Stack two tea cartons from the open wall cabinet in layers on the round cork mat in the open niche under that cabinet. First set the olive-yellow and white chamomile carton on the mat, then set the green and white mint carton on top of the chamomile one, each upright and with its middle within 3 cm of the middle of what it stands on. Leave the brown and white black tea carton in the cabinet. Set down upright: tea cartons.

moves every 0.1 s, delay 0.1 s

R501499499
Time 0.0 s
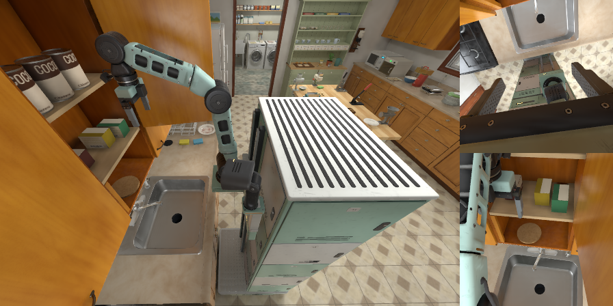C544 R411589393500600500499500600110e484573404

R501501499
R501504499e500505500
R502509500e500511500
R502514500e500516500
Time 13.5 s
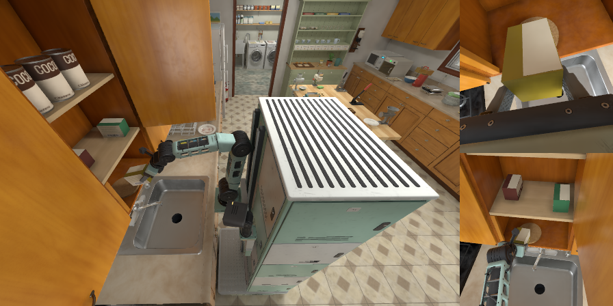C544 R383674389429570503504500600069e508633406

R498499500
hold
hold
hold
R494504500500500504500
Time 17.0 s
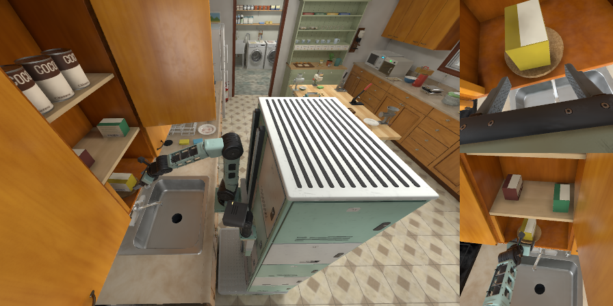C544 R376685394425566504504499600094e503633401

R512459529499499496500
R504457533500499499500
R501456534
R500457533500499500500
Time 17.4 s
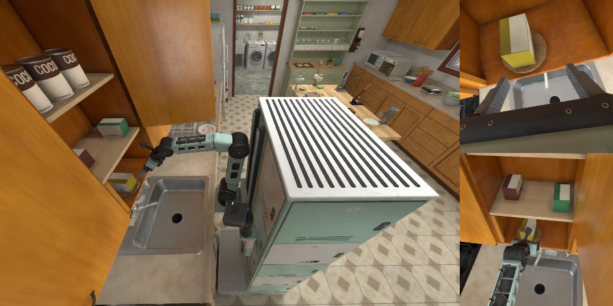C544 R378667406428569502503500600094e506633403

R500456534500499500500
R500456533500499500500
R501456533501499500500
R500457533501499500500
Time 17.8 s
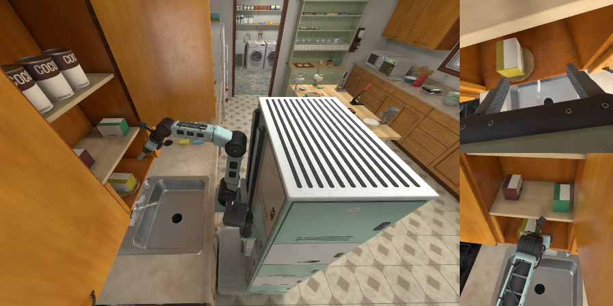C544 R378649420428569501501500600094e501632405

R496459531500499502500
R486462528500499507500
R476471521500500511500
R469484512500500514500
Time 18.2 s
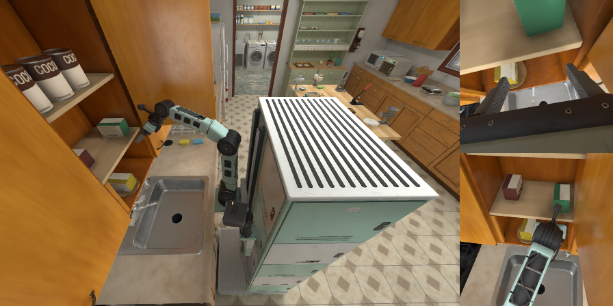C544 R374635431424565499499500600094e492632407

R470494503500500514500
R477499499500500511500
R487499499500501507500
hold
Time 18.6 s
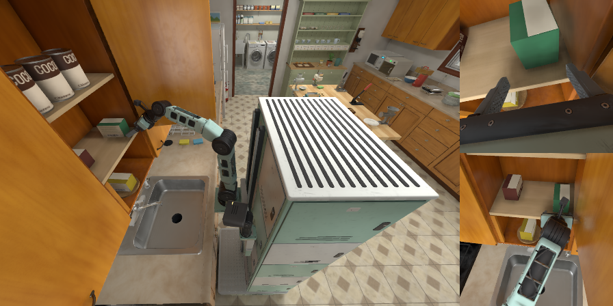C544 R363633433415552499499500600094e489632408

R500499499500500502500
hold
hold
R493500499
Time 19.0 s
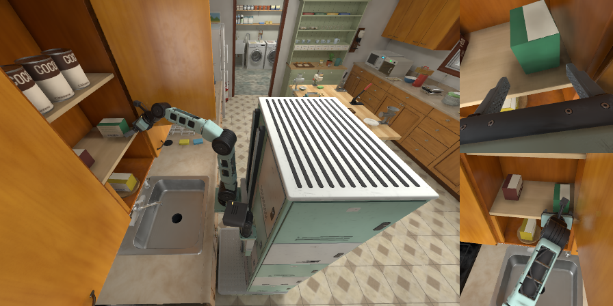C544 R362633433413550499499500600094e490632408

R485500499
R477500499500500503500
R475498500500500506500
R475498499500500506500
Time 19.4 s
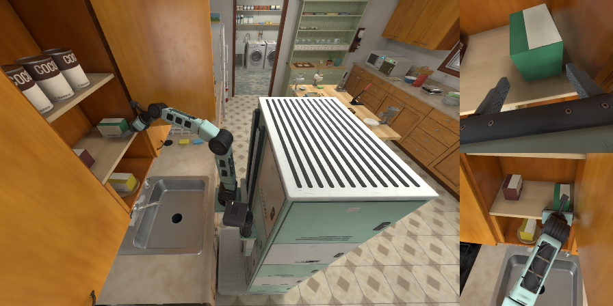C544 R355633433412548499499500600094e483633408

R477497499500500505500
R480498498
R485499499
R492499499
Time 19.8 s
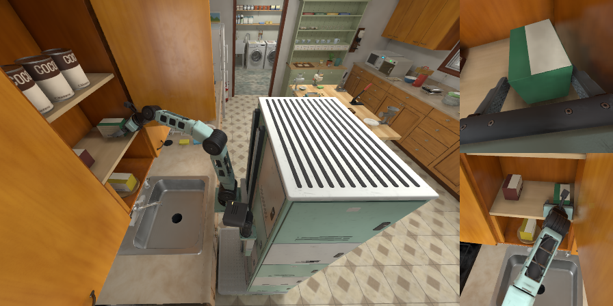C544 R346633433410543499499500600094e476634409

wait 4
R501499499500500500496
hold
R501499499500500500496
hold
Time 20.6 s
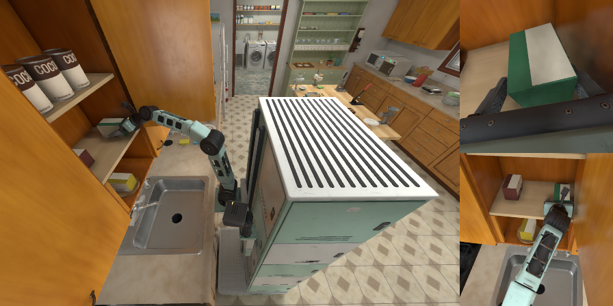C544 R344633433410543499499500600094e475634409

hold
R501499499500500500496
hold
R502499499500500500496
hold
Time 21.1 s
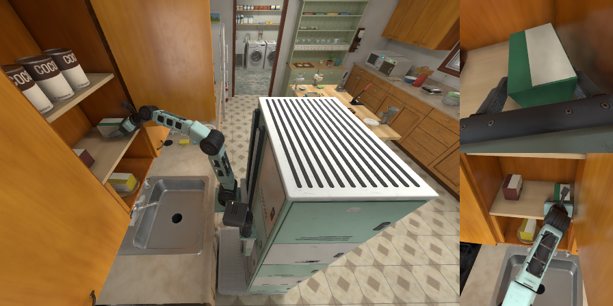C544 R344633433410543499499500600087e475634409

R501499499500500501496
R501499499501500501496
hold
R502498499500500500496
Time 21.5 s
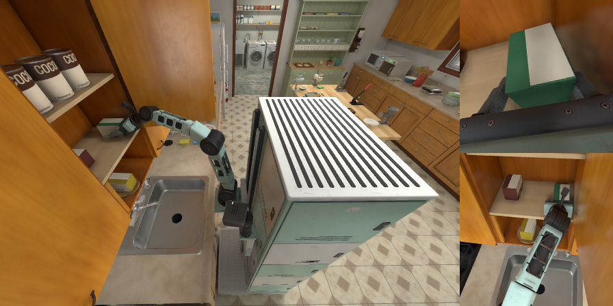C544 R344633433409542500499500600082e475634409

R501498499500500500496
R501499499500500500496
R501499499500500500496
R501499499500500500496
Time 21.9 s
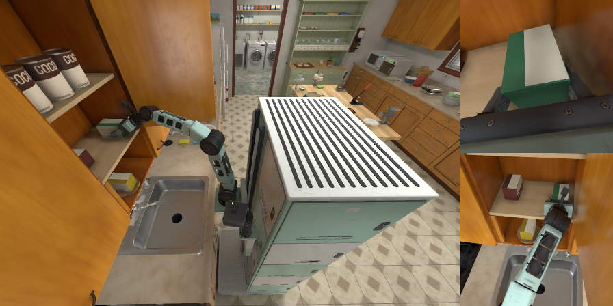C544 R344633433409542499499500600074e475634409

R501499499500500500496
R501499499500500500496
hold
R501499499500500500496
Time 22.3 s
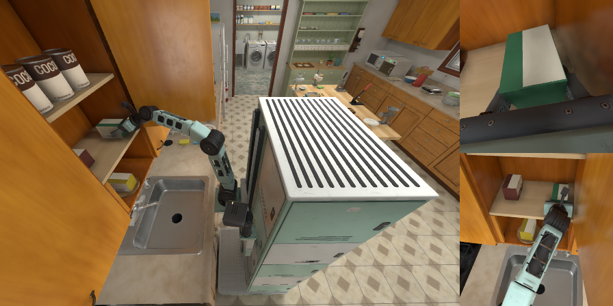C544 R344633433409542499499500600070e475634409

R502499499500500500505
hold
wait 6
R504492497
R509486495
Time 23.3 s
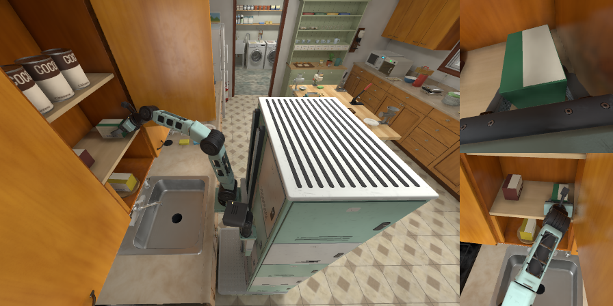C544 R345632433410543499499500600069e475634409

R521486495
R532490497500499499500
R541492498500499494500
R545491499500500489500
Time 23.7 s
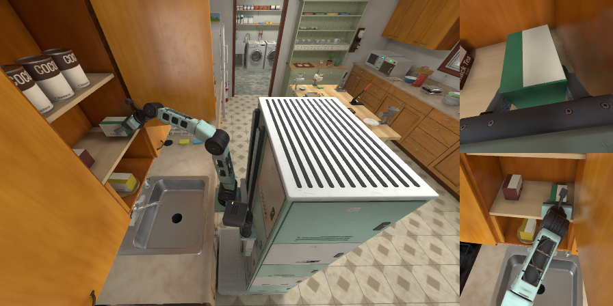C544 R356628432411545499499500600069e484633408

R544490499500500485500
R541490500500500483500
R540490500500500481500
R540490499500500481500
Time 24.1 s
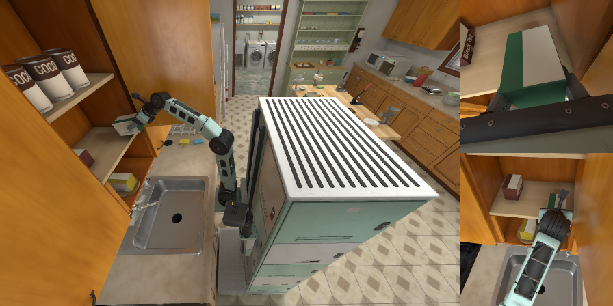C544 R375623432426567499499500600069e486632408

R540490498500500481500
R539493496500500482500
R534505486501501484500
R527518473500501487500
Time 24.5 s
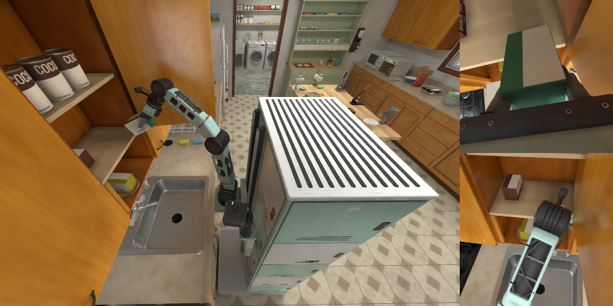C544 R388622430441581500500500600069e481633409

R517528463500501492500
R507534461
R502536460500501499500
R502537460
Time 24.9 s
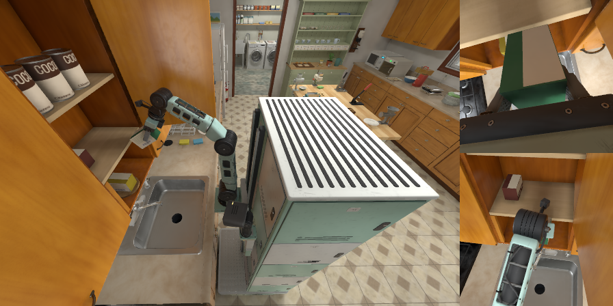C544 R392635415447585500501500600069e495632406

R502536461500501500500
R502536461500501500500
R501535461500502501500
R498535462500501503500
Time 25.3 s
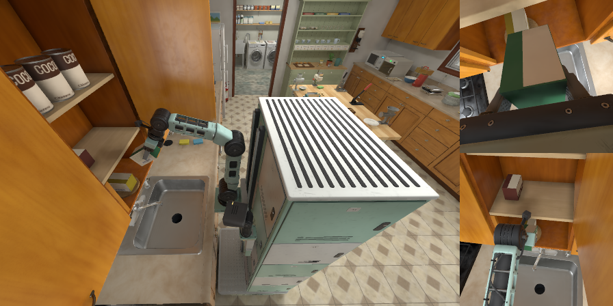C544 R393653397446584502504500600069e503633405

R490531470500501508500
R481526480500500513500
R477517491500500516500e507501503
R477510498500500515500
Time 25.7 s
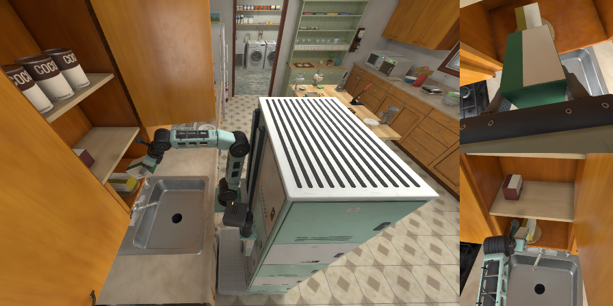C544 R385663390432574503504500600069e507633405

R482505500500500512500
R489502501500500508500
R495500500501500505500
hold
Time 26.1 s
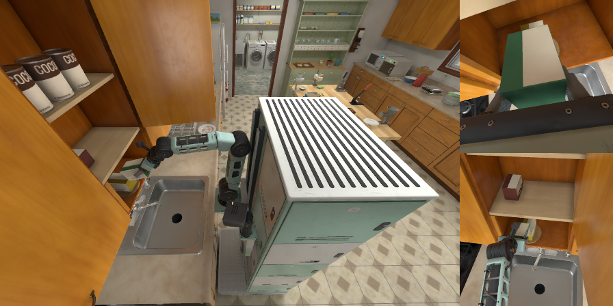C544 R380664390425567503504500600069e507633405

R501499500
hold
hold
hold
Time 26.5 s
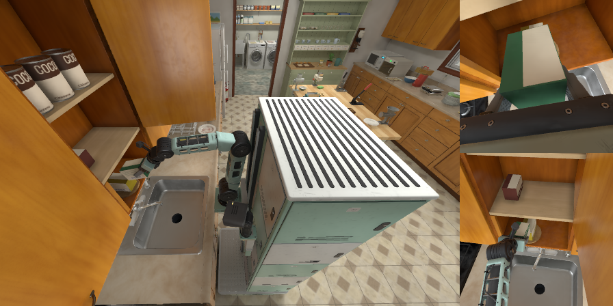C544 R380664390425566503504500600069e508633405

hold
R500499500
hold
R500500500
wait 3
R493501500500500503500
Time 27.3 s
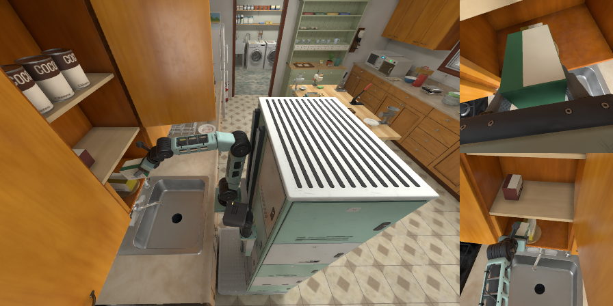C544 R380664391425566503504500600069e507633405

R484504500500500507500
R474508501500500512500
R466510501500500515500
R460511501501500516500
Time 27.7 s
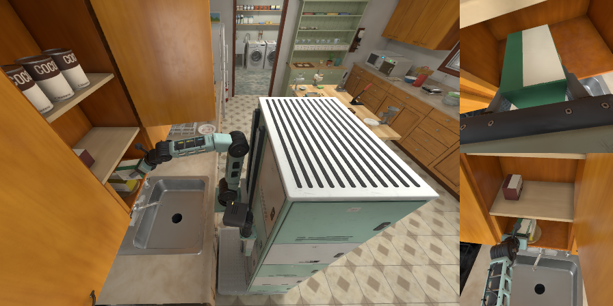C544 R368668391415553503504500600069e503633404

R458510500501500514500
R459508500500500509500
R464506500
R475506500500500502500
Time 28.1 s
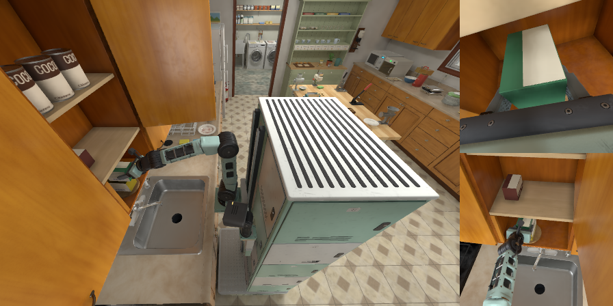C544 R351671391410543504504500600069e489632403

R487507500
R495508500
R498508500500500500521
R500505500
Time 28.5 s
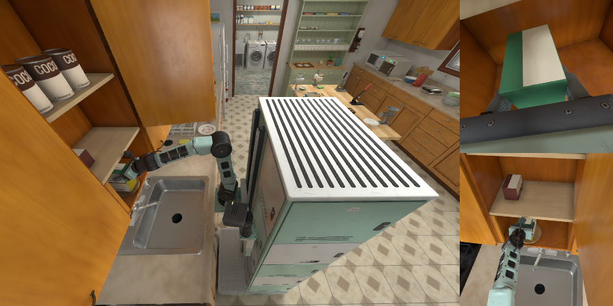C544 R349675392410542504504500600069e484633403

hold
hold
R501500499
hold
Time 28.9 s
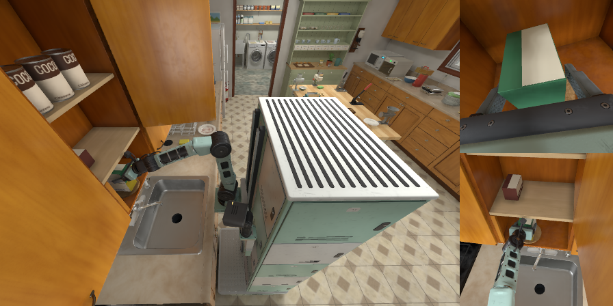C544 R349675392410543504504500600090e484633403

hold
hold
R509500499500500498500
R518500499500500496500
R530500499500500493500
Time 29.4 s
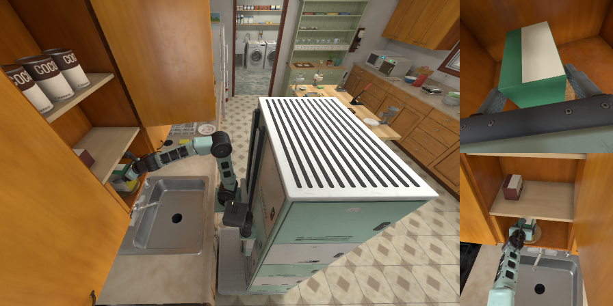C544 R352675392411545504504500600090e487632403

R538501498499500490500
R546502496499500488500
R548502496499500487500
R546502497500500487500
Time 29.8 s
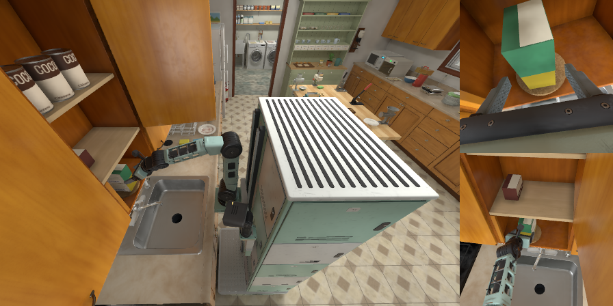C544 R369676391419558503504501600090e501632402

R540502498500500489500
R530501498500500492500
R519501499500500494500
R510501499
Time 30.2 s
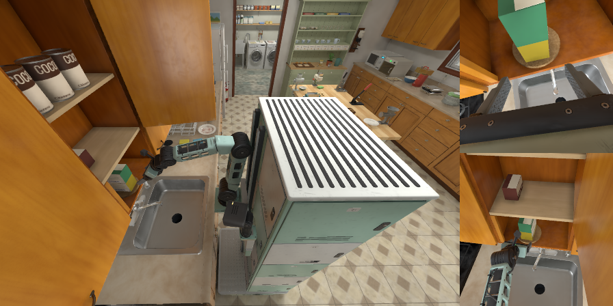C544 R382677390427568503504500600090e509633403

R504500499
hold
hold
hold
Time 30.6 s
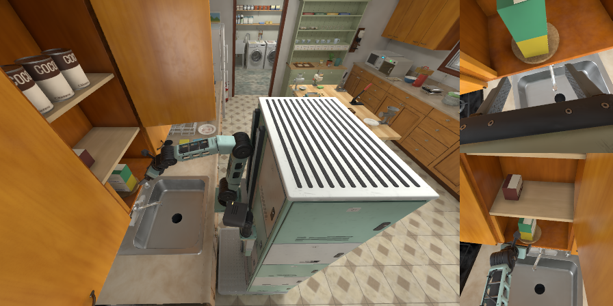C544 R383677390427568503504500600090e510633403

hold
hold
hold
hold
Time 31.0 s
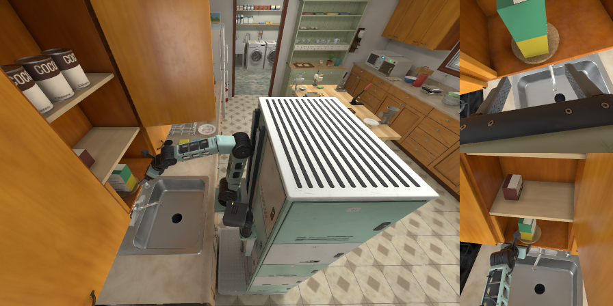C544 R383677390427568503504500600090e509633403

hold
hold
hold
hold
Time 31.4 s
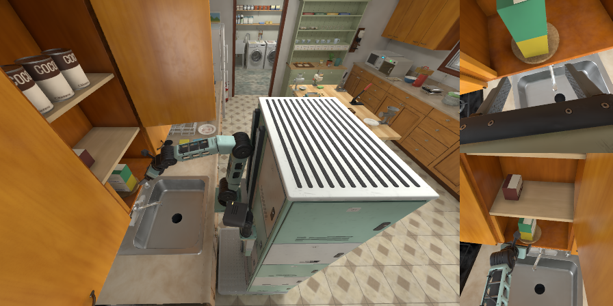C544 R383677390427568503504500600090e509633403

done
